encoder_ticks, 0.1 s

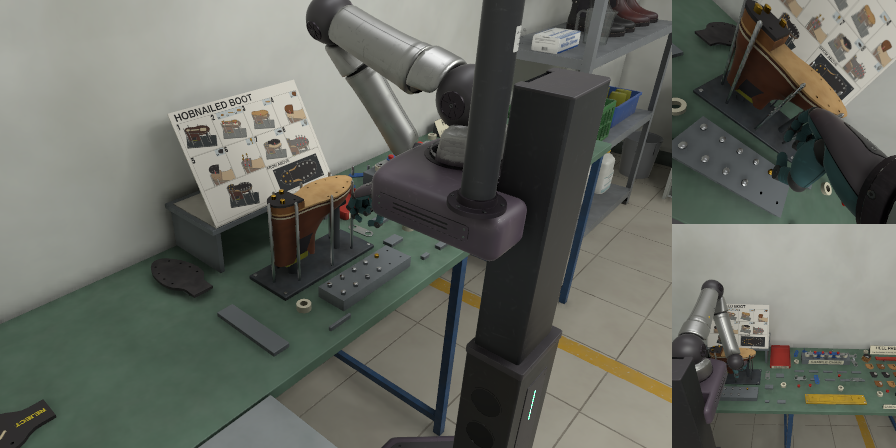R joints 1 75 -24 130 -28 -69 17, 364 -87 150, 3 0 -100, 100 8 3, 9, tips 17 30 106, 18 64 108, 6 44 74, -10 40 66, -21 39 59. Torso joints 940. Base. Camera -424 847 846, 60 -63 -49, -73 -69 0
2057,2896,1771,3528,1733,1267,2242,9,17,30,106,18,64,108,6,44,74,-10,40,66,-21,39,59,940,0,0,2048

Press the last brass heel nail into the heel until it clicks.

2111,3020,1781,3416,1759,1253,2251,10,17,30,106,18,64,108,6,44,74,-10,40,66,-21,39,60,941,0,0,2048
